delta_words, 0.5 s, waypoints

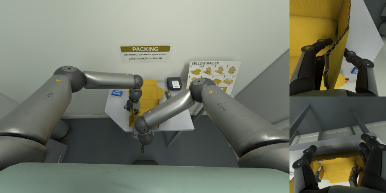R -8 725 234, -6 93 37, -100 -7 2, 111, tips 0 -65 145, 23 64 147, 0 63 147, -23 63 147. L -96 695 394, -19 98 7, -98 -19 3, 0, tips 0 18 141, 23 -21 148, 0 3 143, -23 -21 148. Base. Head 1 53. Camera 1564, 0 80 60, 100 0 0

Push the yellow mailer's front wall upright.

R right 2 up 12 away 46 tipaway 0 open 1t500500501i500500500m500500500r500500500 L down 7 near 1 tipaway 0t500489495i500500500m500508497r500500500 B500500500
